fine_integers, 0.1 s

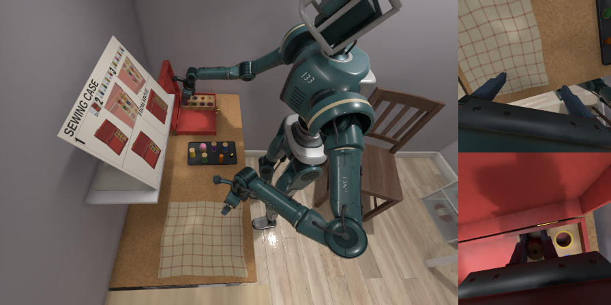R 600 -394 41, 33 -1 -94, -1 -100 0, 26. L 353 302 154, 15 -8 -98, -50 -87 0, 110. Base. Camera 431 633 949, -8 -57 -81, -100 5 7
60023,-39376,4067,30931,-122,5262,2568,35317,30160,15438,29858,-7969,2626,11000,0,0,0

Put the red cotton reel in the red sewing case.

60014,-39366,4009,30933,-124,5253,15,35335,30155,15433,29857,-7969,2623,11000,-3,-7,0
